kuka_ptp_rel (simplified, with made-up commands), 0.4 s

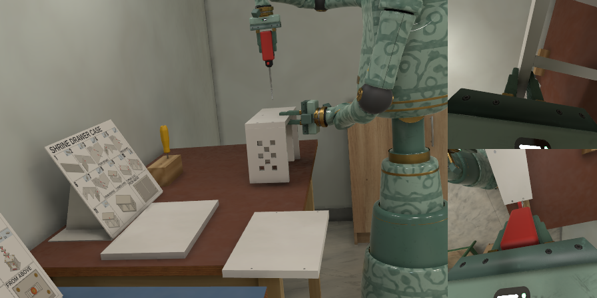R joints 92 58 -81 104 135 -123 3, 439 -306 1231, 0 -1 -100, 100 -7 0, 42. L joints 18 3 -81 77 -62 -70 33, 393 -99 999, 95 -31 1, 2 2 -100, 17. Torso joints 506. Base. Camera 301 1728 1297, 16 -96 -21, -98 -14 -11

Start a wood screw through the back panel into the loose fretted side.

R: GRIP(31.8)
L: PTP_REL {A1 -0.13, A2 -0.17, A3 0.04, A4 -0.45, A5 -0.01, A6 0.17, A7 0.31}
L: GRIP(0.0)
